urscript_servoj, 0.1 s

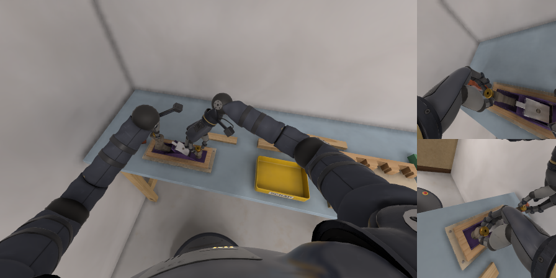R joints 48 22 -58 80 81 -75 -60, 498 -30 87, -1 -1 -100, -21 98 -1, 23, tips 15 27 125, 25 65 126, 6 66 125, -9 41 58, -22 40 52. L joints 35 20 -44 102 5 -97 62, 566 131 141, 1 0 -100, -93 -36 -1, 24, tips 15 -26 125, 24 -64 126, 6 -65 125, -10 -42 57, -22 -41 51. Torso joints 858. Base. Head -9 55. Camera 122 -12 679, 57 -9 -82, -16 -99 0
servoj([0.8298, 0.3924, -1.0094, 1.4020, 1.4181, -1.3079, -1.0523]) # right
rq_move(193) # right
set_thumb([0.015, 0.027, 0.125]) # right
set_index([0.025, 0.065, 0.126]) # right
set_middle([0.006, 0.066, 0.125]) # right
set_ring([-0.009, 0.041, 0.058]) # right
set_little([-0.022, 0.040, 0.052]) # right
servoj([0.6171, 0.3454, -0.7633, 1.7876, 0.0894, -1.6962, 1.0746]) # left
rq_move(192) # left
set_thumb([0.015, -0.026, 0.125]) # left
set_index([0.024, -0.064, 0.126]) # left
set_middle([0.006, -0.065, 0.125]) # left
set_ring([-0.010, -0.042, 0.057]) # left
set_little([-0.022, -0.041, 0.051]) # left
set_torso([0.858])
set_base([0.000, 0.000, 0.0000])
set_head([-0.1619, 0.9530])

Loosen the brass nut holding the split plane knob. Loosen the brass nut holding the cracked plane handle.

servoj([0.7079, 0.4712, -0.9649, 1.6304, 1.1151, -1.1179, -0.4856]) # right
rq_move(165) # right
set_thumb([0.015, 0.023, 0.125]) # right
set_index([0.024, 0.071, 0.126]) # right
set_middle([0.006, 0.072, 0.125]) # right
set_ring([-0.010, 0.041, 0.062]) # right
set_little([-0.021, 0.038, 0.055]) # right
servoj([0.6300, 0.5058, -0.7719, 1.8248, 0.3954, -1.4069, 0.6999]) # left
rq_move(165) # left
set_thumb([0.014, -0.022, 0.124]) # left
set_index([0.024, -0.071, 0.125]) # left
set_middle([0.006, -0.070, 0.125]) # left
set_ring([-0.010, -0.042, 0.061]) # left
set_little([-0.022, -0.040, 0.055]) # left
set_torso([0.859])
set_base([0.000, 0.000, -0.0002])
